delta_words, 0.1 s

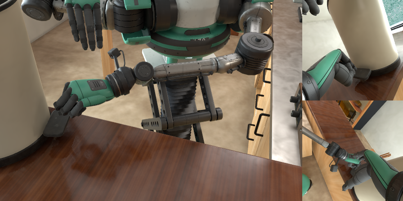R -139 298 663, 0 100 0, 25 0 -97, 96, tips 15 -12 123, 21 106 124, 4 106 125, -13 107 122, -28 104 102. L -221 451 543, -68 72 -15, 57 65 51, 0, tips 21 -43 81, 18 -41 122, 6 -44 75, -10 -40 66, -22 -39 60. Camera 523, 0 61 80, 100 0 0

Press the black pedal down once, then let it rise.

R right 0 L right 12 up 22 near 3 tipaway 0t500499500i499496502m500500501r500500500l500500501
